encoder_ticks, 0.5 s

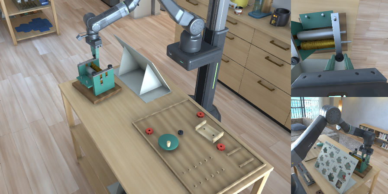R joints 7 56 54 0 70 -16, 695 -142 182, -1 0 -100, 15 -99 0, 27. Torso joints 491. Base. Camera 1240 1306 1073, -41 -66 -63, -85 53 0
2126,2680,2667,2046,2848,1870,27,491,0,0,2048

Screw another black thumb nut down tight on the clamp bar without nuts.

2127,2680,2667,2047,2844,2633,17,491,0,0,2048
